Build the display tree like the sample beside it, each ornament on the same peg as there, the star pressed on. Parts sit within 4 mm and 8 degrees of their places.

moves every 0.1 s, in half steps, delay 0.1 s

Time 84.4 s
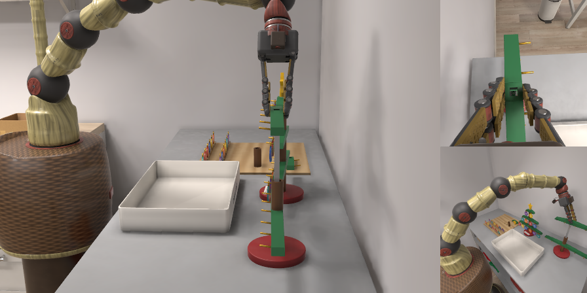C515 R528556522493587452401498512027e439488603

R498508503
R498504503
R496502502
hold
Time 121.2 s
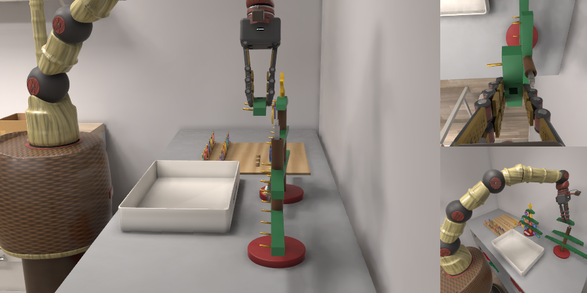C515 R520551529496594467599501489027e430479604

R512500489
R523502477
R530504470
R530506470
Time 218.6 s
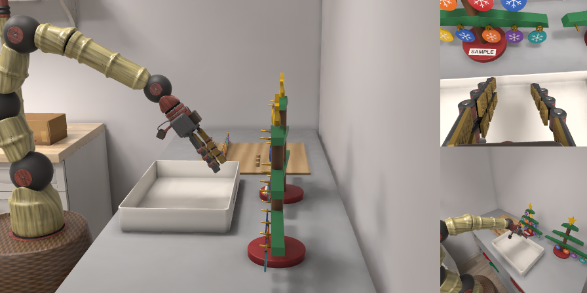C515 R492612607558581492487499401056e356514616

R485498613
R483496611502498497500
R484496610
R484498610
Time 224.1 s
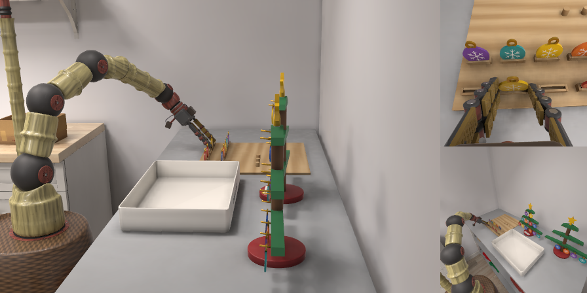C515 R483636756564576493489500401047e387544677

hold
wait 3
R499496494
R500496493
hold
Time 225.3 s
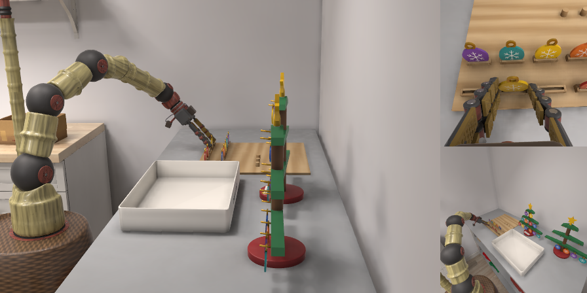C515 R483634756564576493489500401047e387544677

R498446496
R497424498
R498408496
R499402487
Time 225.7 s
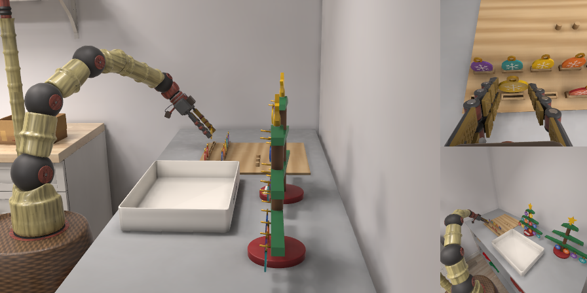C515 R483622756564576493489500401047e385540674

R501412474
R503432452501502503500
R507456428
R510478406
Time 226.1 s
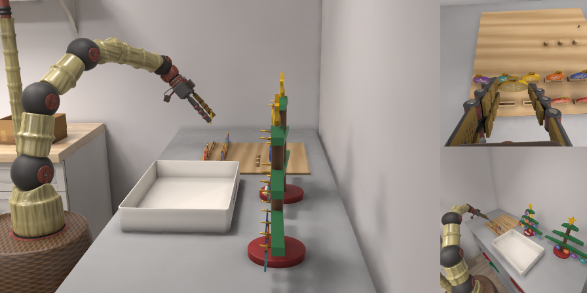C515 R484606749563577493489500401047e383533668

R510492391499500502500
R511500387
R511502387501502503500
R509502389499502504500
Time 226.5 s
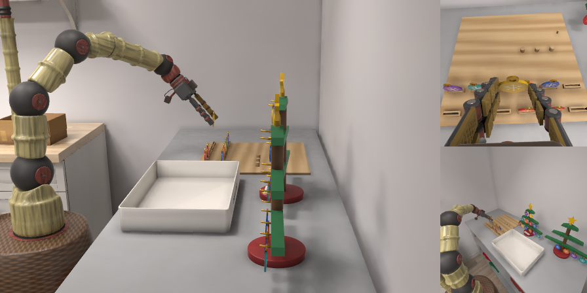C515 R487605727563578494489501401047e379526654

R509500389
R511502387
R511502387501502503500
R511500387
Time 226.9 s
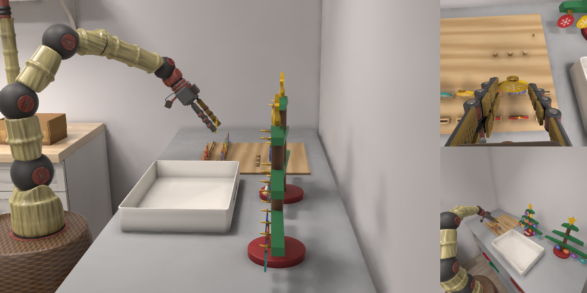C515 R489606703561579494489501401047e374521640

R511500387499502504500
R511502387
R511500387
R511502387499502502500
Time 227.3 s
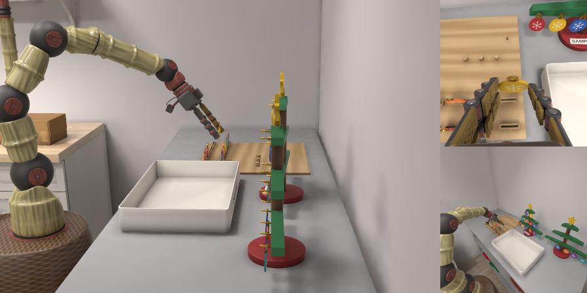C515 R492607680559580494488501401047e369518630

R511500387
R511500387498502503500
R511500387
R511500387501502503500
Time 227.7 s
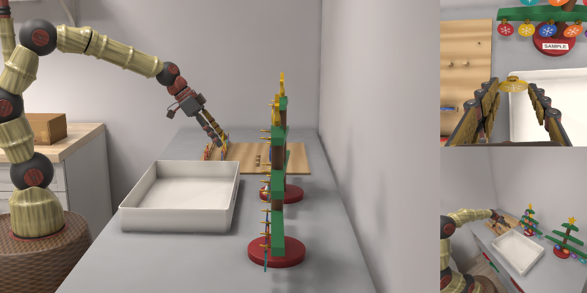C515 R495608656558581493488501401047e364517623

R511502387
R511502387499502502500
R511502387498502503500
R511502387
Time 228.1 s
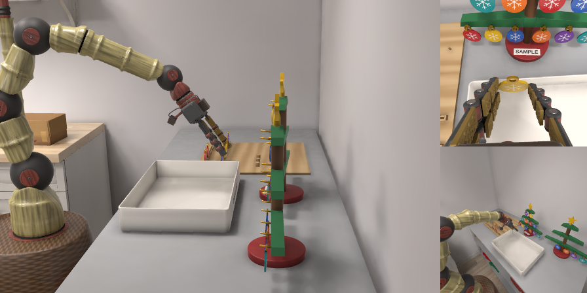C515 R497609633556582494487501401047e362516619

R511502387499500502500
R511500387499500502500
R511500387499502502500
R511502387499502502500
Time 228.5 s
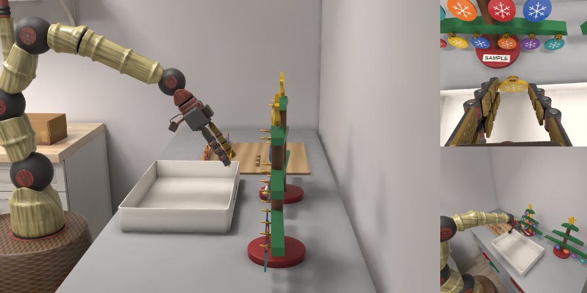C515 R500610609555583494487501401047e363515616

R511502387498502503500
R511500387
R509502389499502502500
R509502389501502503500
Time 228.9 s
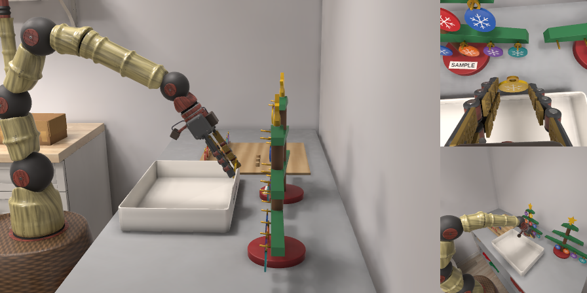C515 R503611585553584494487501401047e369516612

R511502390
R514510392499502502500
R516522397
R517534413
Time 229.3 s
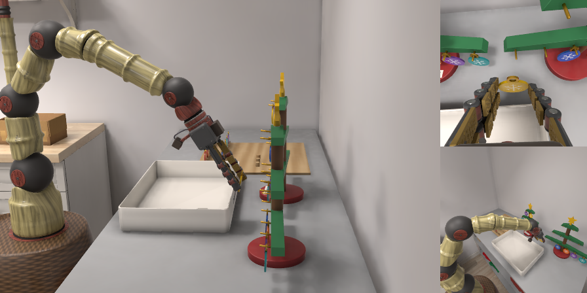C515 R506613562552585494486502401047e377518605

R515542431497500501500
R515542452
R512534467
R507524483
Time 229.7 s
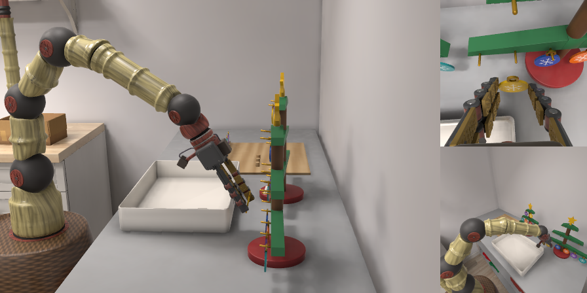C515 R510622548551586494486501401047e387523597

R503514492
hold
R500498500
hold
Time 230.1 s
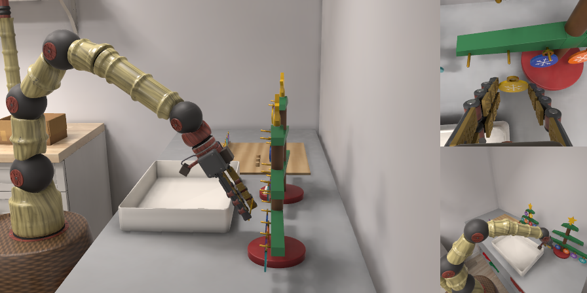C515 R511625546551586493486500401047e389524595

hold
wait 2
R497496505
hold
R497496505
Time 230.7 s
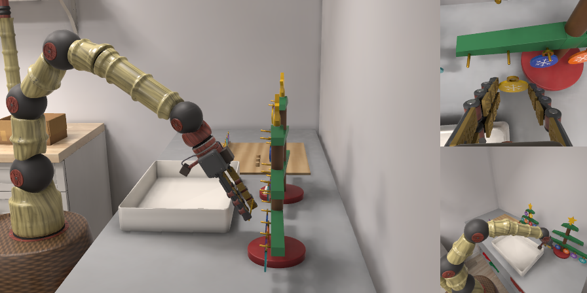C515 R511625546551586493486501401047e389524595

hold
hold
hold
R507496500501500498500
R517496499499500497500
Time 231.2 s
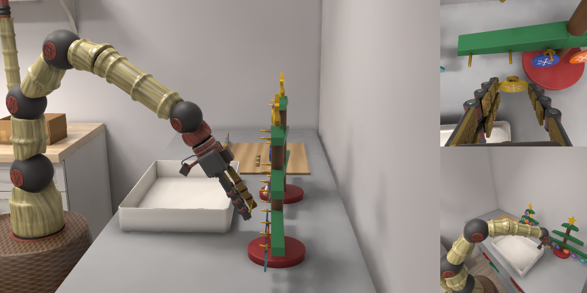C515 R511625547551586493486500401047e389524595

R524498499499500497500
R526500501498500496500
R526498501
R522498500499500497500
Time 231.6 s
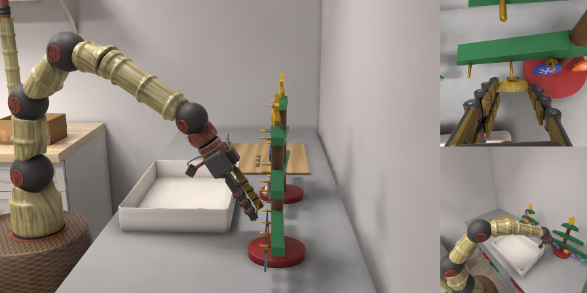C515 R516626546553585493486500401047e392526594

R517500499
R513498499
hold
hold
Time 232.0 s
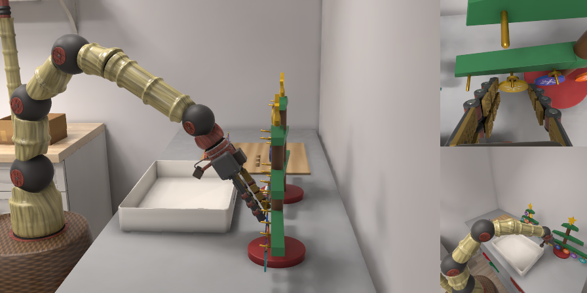C515 R520626546554584493486500401047e396527593

hold
R498498503
R499500504500500500510
R498498503500500500506
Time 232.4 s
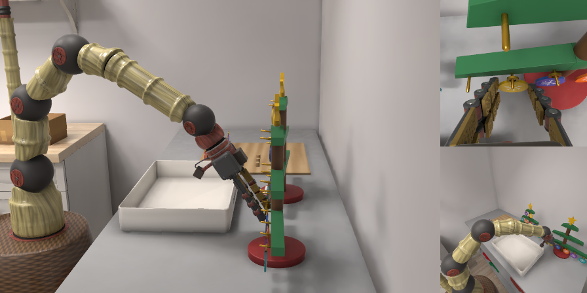C515 R520626546554584493486500401047e396528593

hold
hold
hold
hold
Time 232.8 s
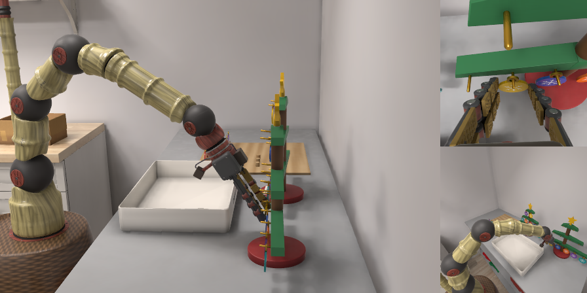C515 R520627546554584493486500401049e396528593

hold
hold
hold
R493488503
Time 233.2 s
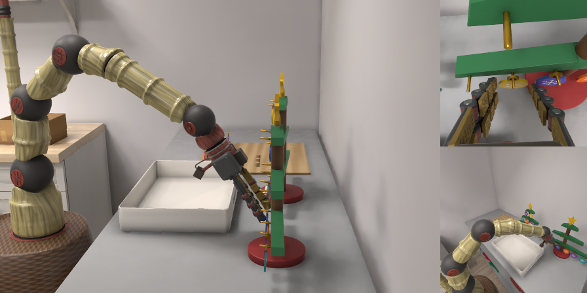C515 R521627546554584493486501401053e396528593

R486480503
R478470504
R468466505
R453458509
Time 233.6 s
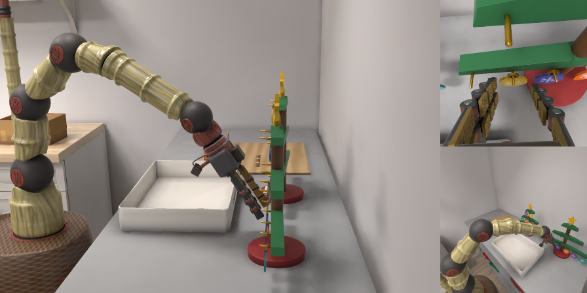C515 R518624547554584493486501401053e393526594

R438456517500500500503
R432454537
R432458558
R446472582500500500500
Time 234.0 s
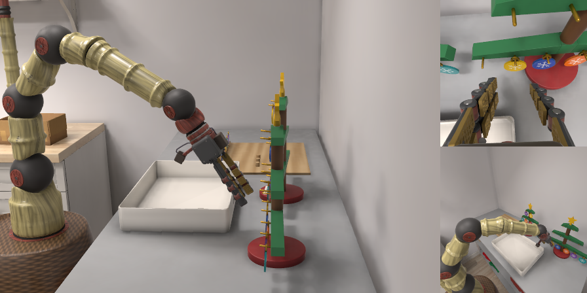C515 R507615550554584493486501401053e381520600

R461484599501500498500
R471494608501498498500
R474496610501498498500
R474498610501498498500
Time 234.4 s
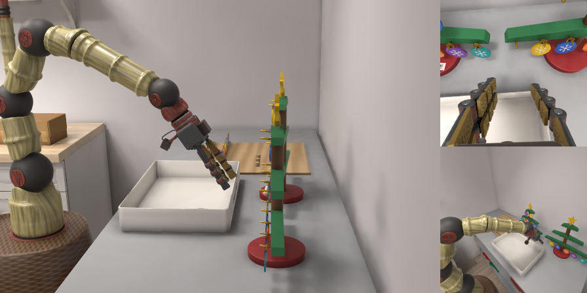C515 R498612570556583492486500401056e368516609

R474498610499498497500
R473496609
R476496609501498498500
R476496609502498497500
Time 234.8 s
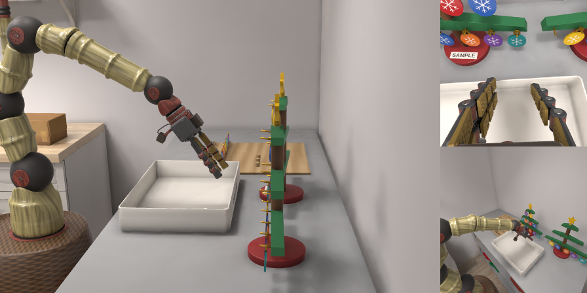C515 R493612593557582492487500401056e358514615

R476498609
R474496608502498497500
R476496609
R476496609501498498500
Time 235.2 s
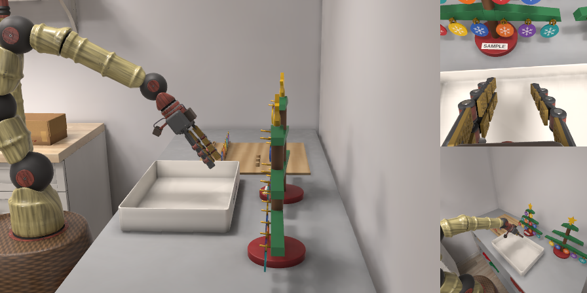C515 R488611616559580492487500401056e350514616

R476498609501498498500
R475498606502498497500
R475496606502498497500
R477496607
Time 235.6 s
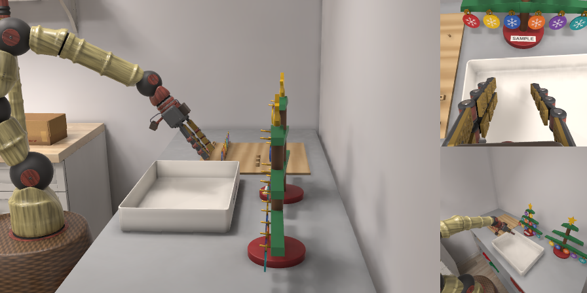C515 R482611639561579492488500401056e348516616

R476498609501498498500
R477498607501498498500
R475498606501498498500
R475500606502498497500
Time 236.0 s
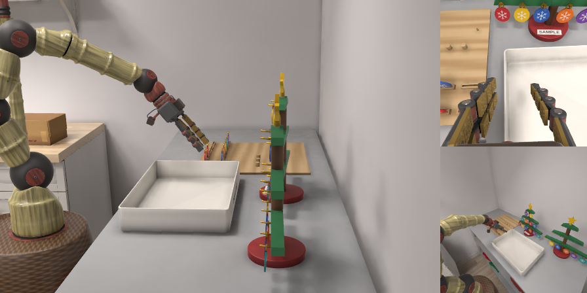C515 R477611662562578492488500401056e351517617

R475508606
R474512603
R476514602
R478516591501498498500
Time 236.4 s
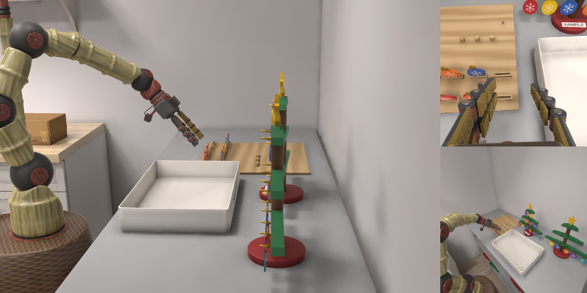C515 R472613684563577492488500401056e357519624

R481518579
R485514562
R488510547
R492506531
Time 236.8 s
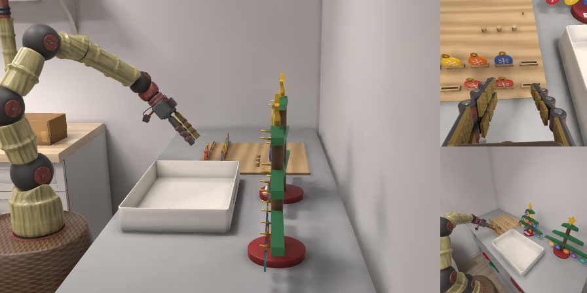C515 R468617702564576493489500401056e363521633

R495504518
R497500508
hold
hold
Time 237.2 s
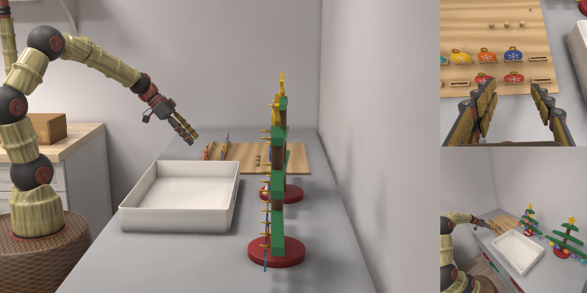C515 R467619707564576493489500401056e364522636

hold
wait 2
R499496494
R500496493
hold
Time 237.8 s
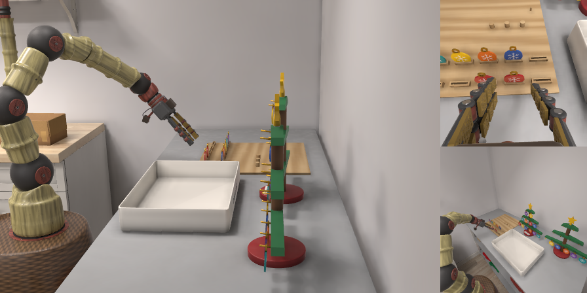C515 R467619707564577493489500401056e364522636

hold
hold
R501504498
R507516497
R517532497
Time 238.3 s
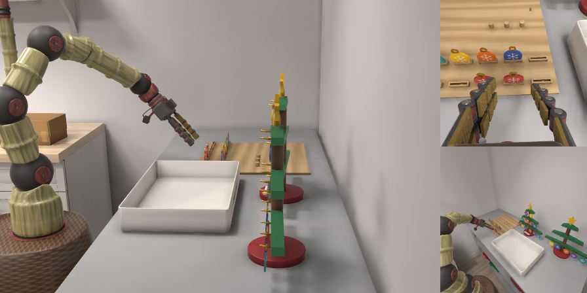C515 R468619707564577493489500401056e364522636

R525544495
R529548496
R528544494
R522534496
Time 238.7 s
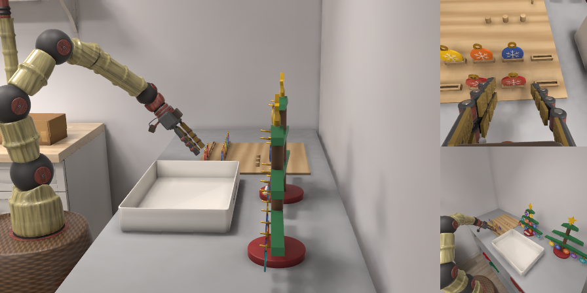C515 R474629706564577493489500401056e369525640

R518524495
R512516496
R509510497
Re508516506
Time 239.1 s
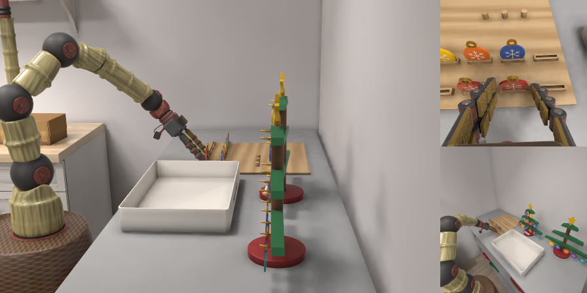C515 R477635706564577493489500401056e373528643

R499498497
hold
R498496499500500500488
hold
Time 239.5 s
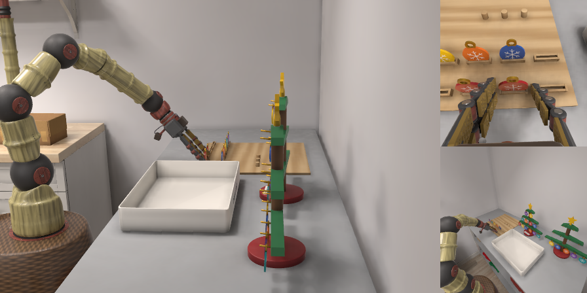C515 R478635705564577493489500401056e373529643

hold
R498496496
hold
hold
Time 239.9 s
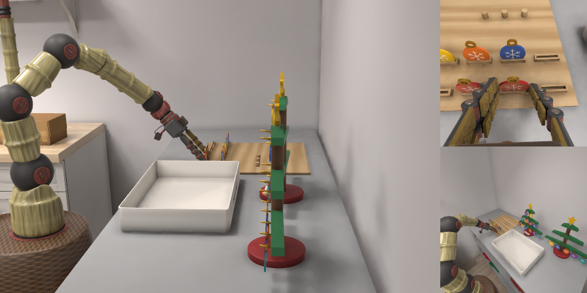C515 R478636706564577493489500401048e373529643

hold
hold
R498488499500500500496
R498476499
R499460497
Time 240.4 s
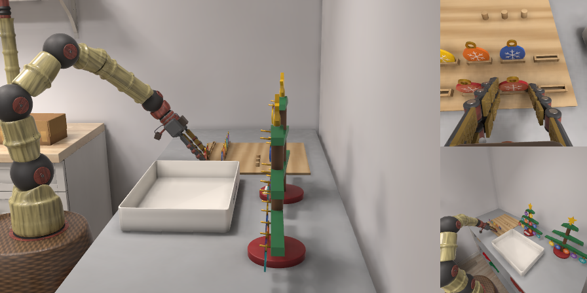C515 R478635706564577493489500401047e373528643

R498446496
R498428496
R498412496500502500500
R499406490
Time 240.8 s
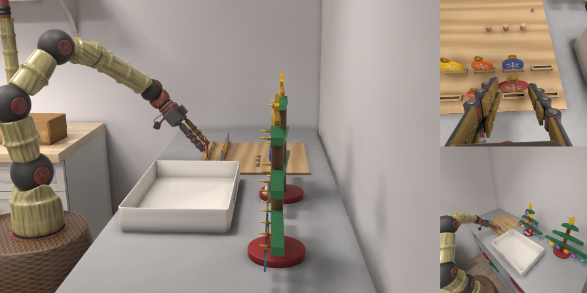C515 R478622705564577493489500401047e370525640

R504410479
R509430458
R512454436501500503500
R516480412
